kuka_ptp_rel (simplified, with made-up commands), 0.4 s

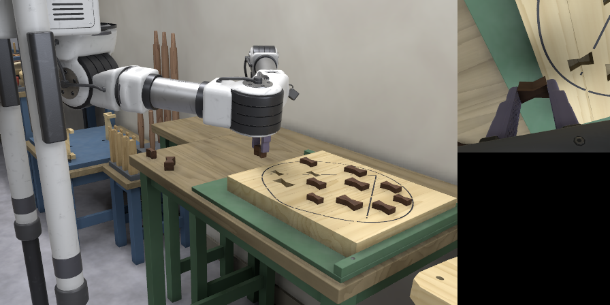R joints 64 86 -86 118 -91 96 61, 668 -39 106, -1 0 -100, -12 -99 0, 33. Torso joints 638. Base. Camera -82 -927 485, 56 76 -33, 81 -59 0

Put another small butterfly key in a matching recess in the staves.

PTP_REL {A1 4.48, A2 0.30, A3 0.49, A4 -11.80, A5 -0.87, A6 -0.19, A7 -21.35}
GRIP(23.4)
SET_torso({t1 -1.0})
